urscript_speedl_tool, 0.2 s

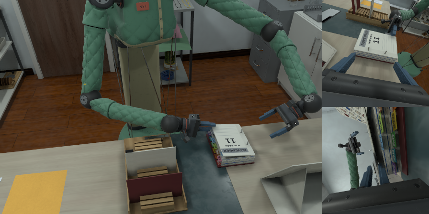R 218 935 1026, 99 15 3, -15 99 -2, 18. L 454 885 964, -84 54 -10, -12 0 99, 110. Base. Camera 1012, -2 62 79, 100 3 0

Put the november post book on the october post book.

speedl(in_tool([0.000, 0.009, -0.106, 0.00, 0.00, 0.00]), a=5) # right
rq_move(213) # right
speedl(in_tool([0.000, 0.000, 0.000, 0.00, 0.00, 0.00]), a=5) # left
rq_move(0) # left
set_base([0.000, 0.000, 0.00])
